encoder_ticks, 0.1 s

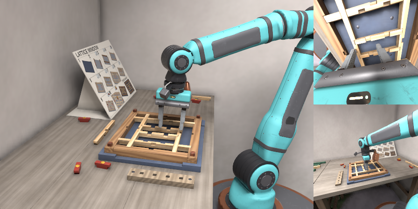R joints -21 -22 129 -1 71 117, 402 124 866, 3 -1 -100, 99 -11 3, 60. Camera 398 1089 1264, 5 -95 -32, -100 -7 4
1814,1798,3517,2036,2859,3382,60

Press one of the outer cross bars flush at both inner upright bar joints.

1782,1813,3522,2037,2838,3414,60
